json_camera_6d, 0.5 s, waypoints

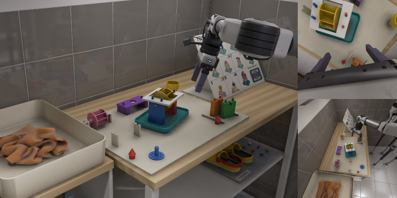R 176 -59 1303, -30 88 36, 0 -38 93, 110. Base. Camera 590, 2 -92 -38
{"arm": {"position": [0.176, -0.059, 1.303], "rotation": [-0.955, -0.275, -0.112, 0.001, -0.380, 0.925], "gripper": 0.110}, "base": [0.000, 0.000, 0.000]}

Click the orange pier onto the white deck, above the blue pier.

{"arm": {"position": [0.249, -0.057, 1.325], "rotation": [-0.794, -0.445, 0.415, 0.569, -0.303, 0.765], "gripper": 0.110}, "base": [0.000, 0.000, 0.000]}
